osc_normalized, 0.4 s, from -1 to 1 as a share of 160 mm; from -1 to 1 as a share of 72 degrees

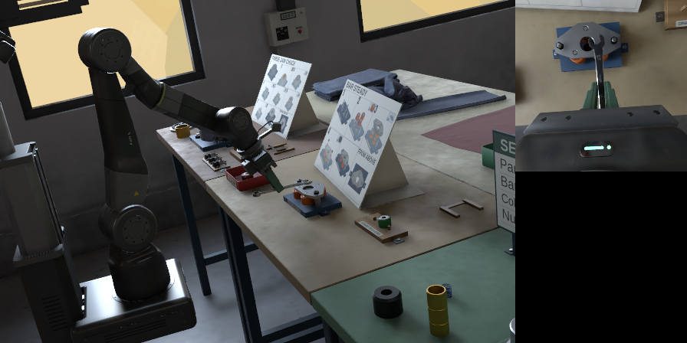R 470 50 91, 39 3 -92, 9 -100 1, 12. Base. Camera 116 -1507 697, 18 93 -33, 95 -25 -17

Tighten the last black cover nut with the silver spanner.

[0.073, 0.041, -0.043, 0.017, -0.021, 0.405, 1.00, 0.000, 0.000, 0.000]
